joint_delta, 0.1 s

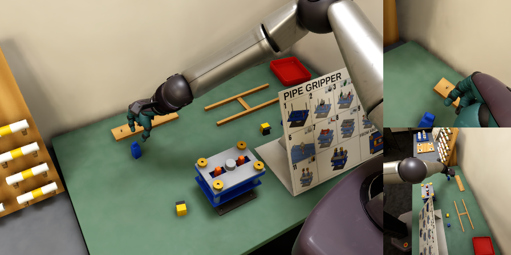R joints 24 81 51 84 57 -26 -87, 663 146 90, -1 24 -97, 100 4 0, 20, tips 15 22 124, 15 72 125, 6 44 74, -10 40 66, -21 39 60. Torso joints 827. Camera 65 433 807, 53 -43 -73, -63 -78 0

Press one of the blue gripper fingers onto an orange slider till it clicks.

R489541497476452497527501t500500500i499499500m500500500l500500500
